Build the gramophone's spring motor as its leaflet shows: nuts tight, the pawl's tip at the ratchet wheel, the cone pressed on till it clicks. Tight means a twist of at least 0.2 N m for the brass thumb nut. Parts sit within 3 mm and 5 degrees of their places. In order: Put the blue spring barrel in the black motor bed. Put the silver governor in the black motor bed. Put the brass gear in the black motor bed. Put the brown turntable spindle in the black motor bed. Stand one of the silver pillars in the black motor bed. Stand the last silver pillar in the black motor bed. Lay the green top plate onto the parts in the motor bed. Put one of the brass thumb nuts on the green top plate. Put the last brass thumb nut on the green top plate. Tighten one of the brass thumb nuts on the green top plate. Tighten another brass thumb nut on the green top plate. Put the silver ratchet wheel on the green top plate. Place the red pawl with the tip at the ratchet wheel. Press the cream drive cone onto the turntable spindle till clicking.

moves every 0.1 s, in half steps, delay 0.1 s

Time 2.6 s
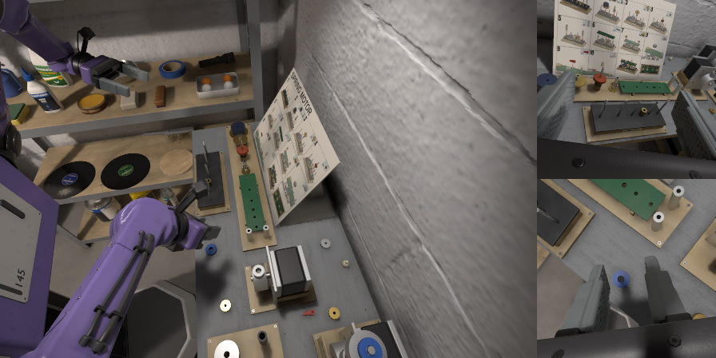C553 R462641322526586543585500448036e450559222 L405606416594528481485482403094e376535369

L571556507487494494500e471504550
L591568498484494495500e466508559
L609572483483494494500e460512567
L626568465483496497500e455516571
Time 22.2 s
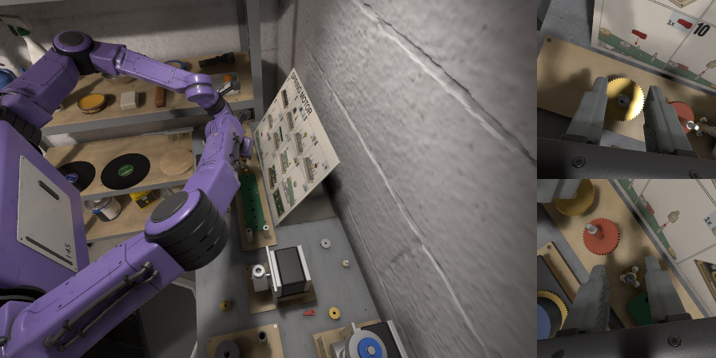C553 R476660397512587547597500476036e470584292 L471658427545587518537500407037e366589428

R500548497
R500544497
R500528500
hold
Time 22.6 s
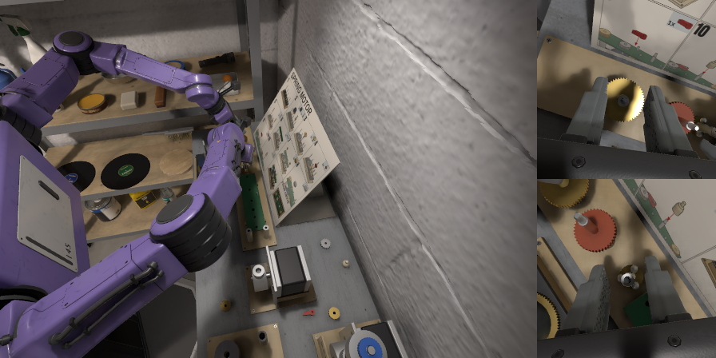C553 R476667397511587547597500477036e470587293 L471658427545587518537500407037e366589428

hold
hold
R501500498500500500473
hold
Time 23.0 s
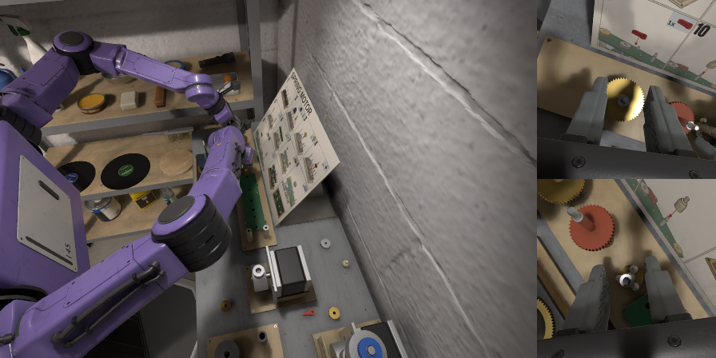C553 R476668397511587547597500477036e470589293 L471658427545587518537500407037e366589428

hold
L500500500
R498496499
R498482499500500500497
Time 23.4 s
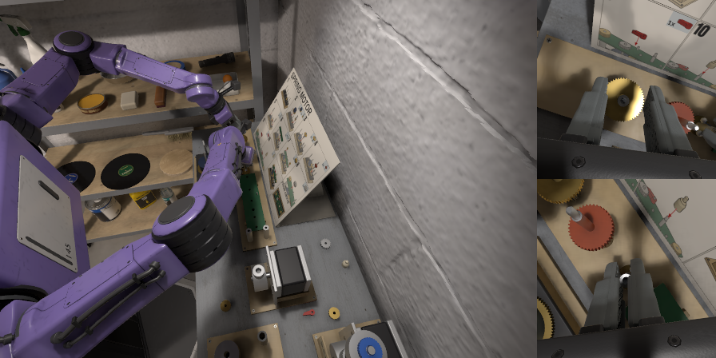C553 R476668397511587547597500477011e470589293 L471658427545587518537500407037e366589428

R500462500500500500506
R500440500
R497428497
R488428490500494500500
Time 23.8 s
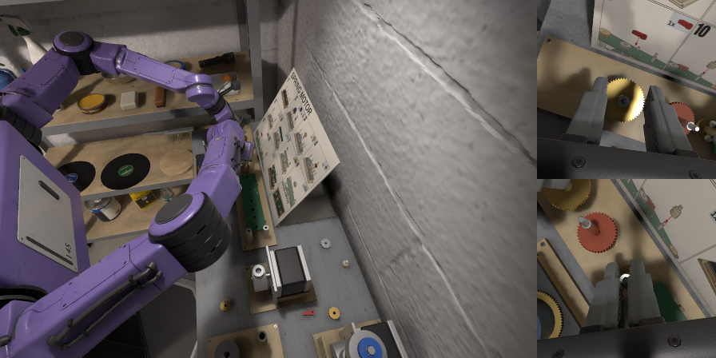C553 R476662397511587547597500477010e470586292 L471658427545587518537500407037e366589428

R475438477500486500500
R453446456500476500500e517452449
R436448436500468500500e521452437
R419452422499462502500e522452427
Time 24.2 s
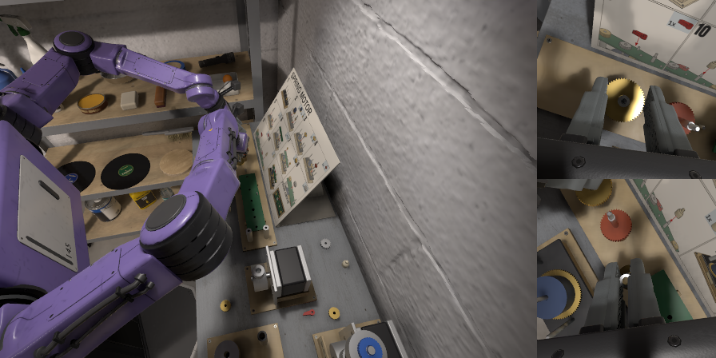C553 R471651393508587548599499486011e472578287 L471658427545587518537500407037e366589428

R413456414499460502500e520458423
R413464417499462502500
R421472423499466502500
R436488439499472502500
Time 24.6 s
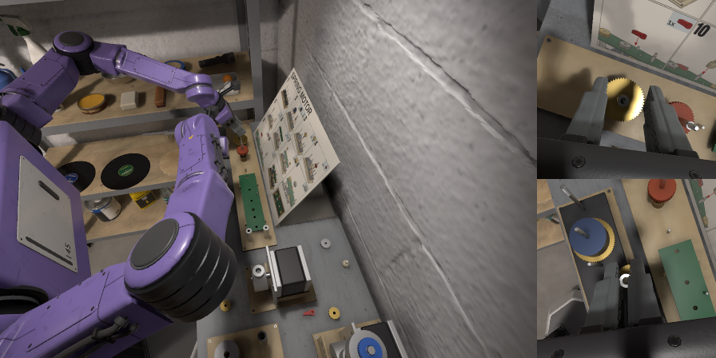C553 R457644379497587549600499508011e475571275 L471658427545587518537500407037e366589428

R452502455499478502500
R472508474
hold
R495502496500498500500
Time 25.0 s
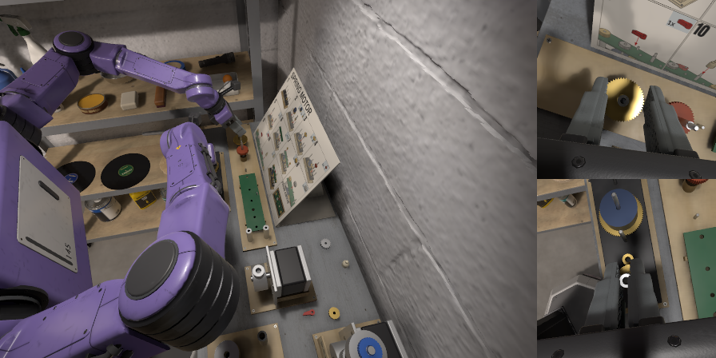C553 R449643371491587548598500519011e477569268 L471658427545587518537500407037e366589428

hold
hold
hold
R500502500
R498506499
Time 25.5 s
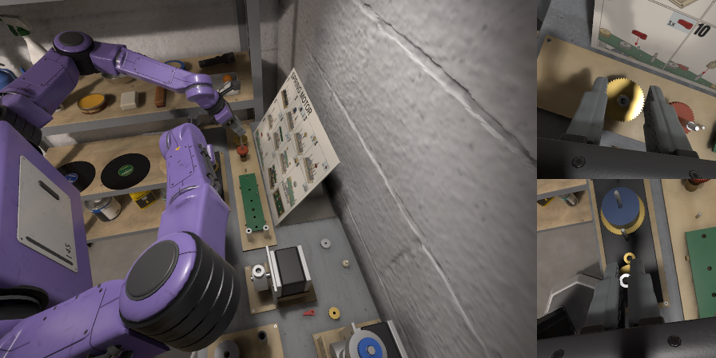C553 R449644371490587548598500520011e477569268 L471658427545587518537500407037e366589428

R498510499
R498510499
R498510499
R500510500
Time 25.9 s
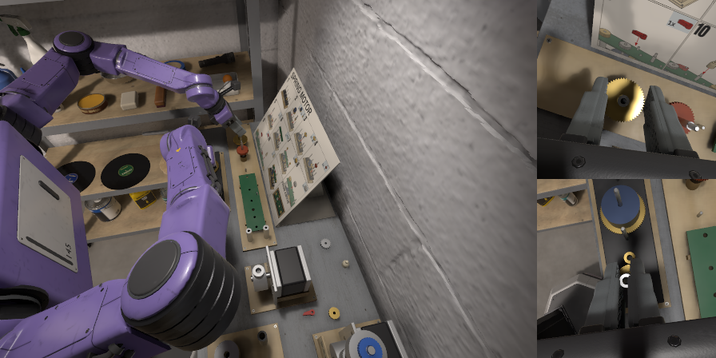C553 R449645371490587548598500520011e477570268 L471658427545587518537500407037e366589428

R500510500
hold
hold
hold
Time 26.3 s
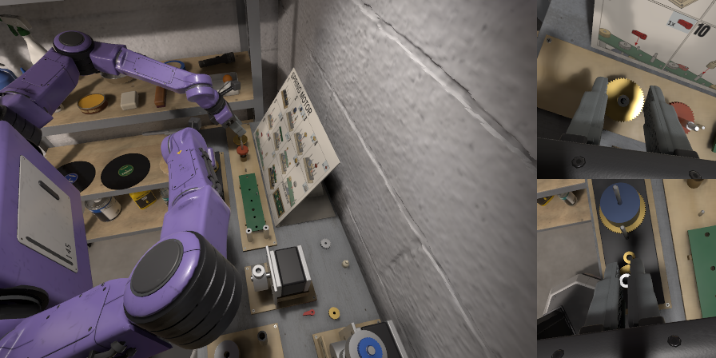C553 R449647371490587548598500520011e477570269 L471658427545587518537500407037e366589428

R500520497
R500540497
R500560500
R500568500
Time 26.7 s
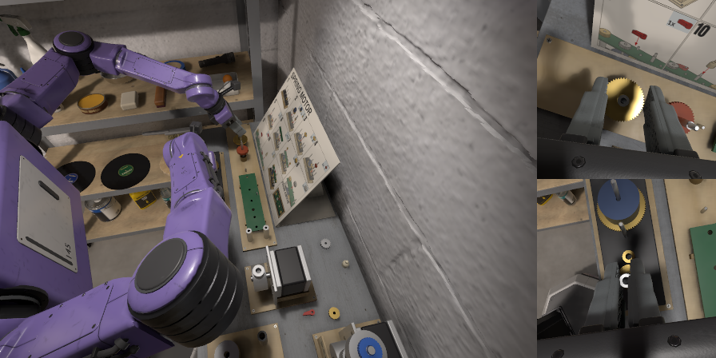C553 R449651371491587548598500520011e477572270 L471658427545587518537500407037e366589428

R500562500
R498550499
R498530499
hold
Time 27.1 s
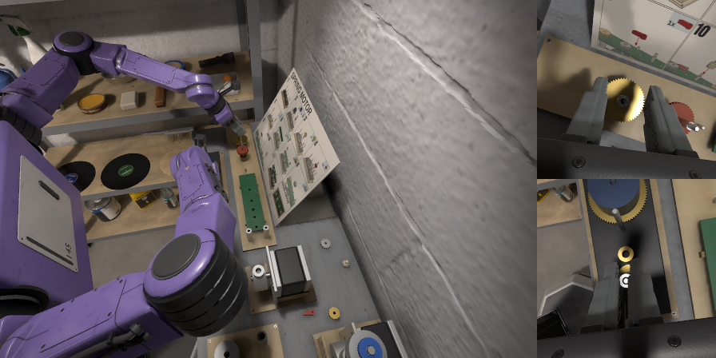C553 R449661371490587548598500520011e478576273 L471658427545587518537500407037e366589428

hold
hold
R500500500500500500511 L500520500
R501496498 L501540498500502500500
R501474498500504500500 L501550498
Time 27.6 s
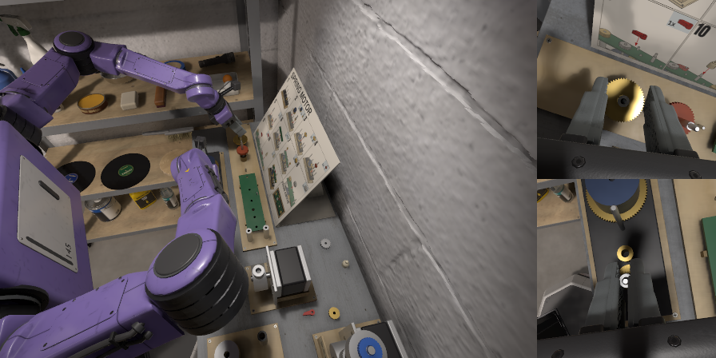C553 R449662371491587548598500520020e478577273 L471659427545587518537500407037e366589428

R505448497500510500500 L500544500
R513420487500522500500 L498528499
R526408472500532500503 L498514499500500500472
R548418446500542500500e491438430 L498502499
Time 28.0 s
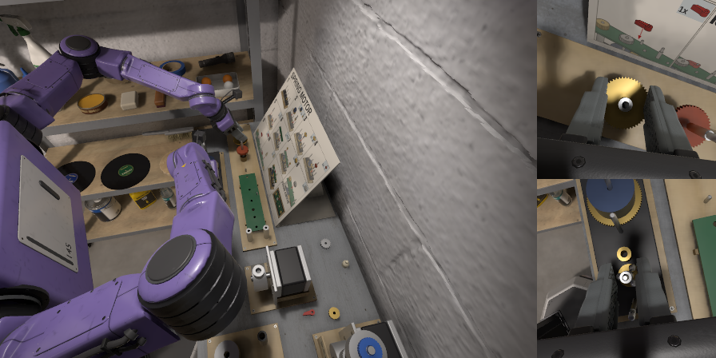C553 R450655370493587548599500515022e478573271 L472666427545587518536500407037e367592428

R568442424502546501505e495450412
R584478406502548501500
R590510398500548500504 L501496498
R590536395500548500500 L500482500
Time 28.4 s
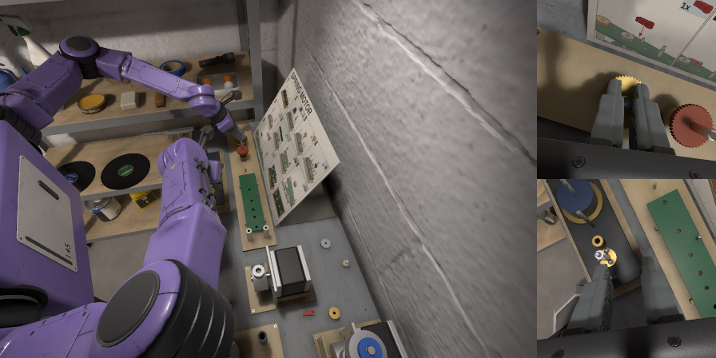C553 R460644359505587549599500489030e477564257 L471667427545587518536500407012e368592428

R587550398500548500500 L500462500
R578558406500546500500 L498440499
R569562417498542499500 L498430496
R555558434498536499500 L493432486500502500500
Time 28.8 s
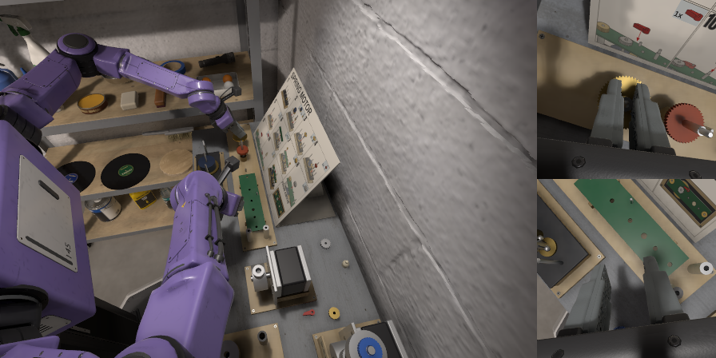C553 R475651342519587547592501462034e478566242 L471662427545587518536500407012e367590428

R541550451498528499503 L485442472500506500500
R524532471500518500500 L470450446500510500500
L456454424500514500500
R501506496 L446458403500518500500e458494504
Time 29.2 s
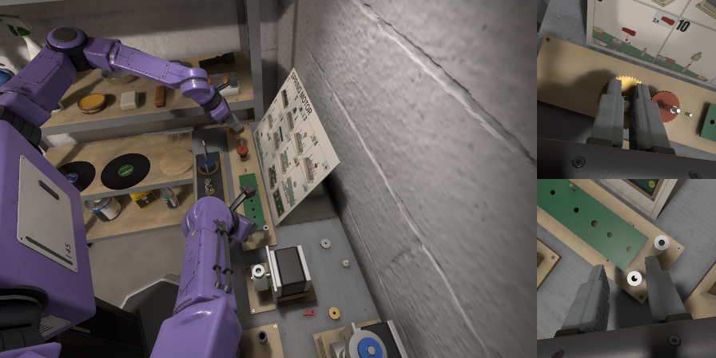C553 R483659333527587542584500446037e479570237 L469651422546587516534500406012e363586428

L439462392500520500500
L437466385500520500500
L437470385499520502500
L441474393499518502500
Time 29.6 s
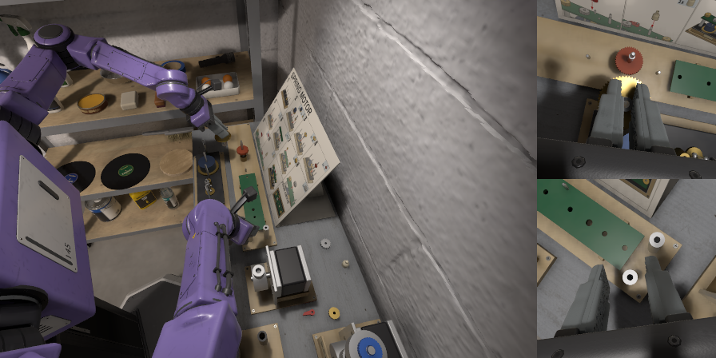C553 R483660332527587542583500445037e479571237 L459644405548587512523500403012e355584428

L447482404499516502500
L459494424499512502500
L469506443500510500500
L483508467
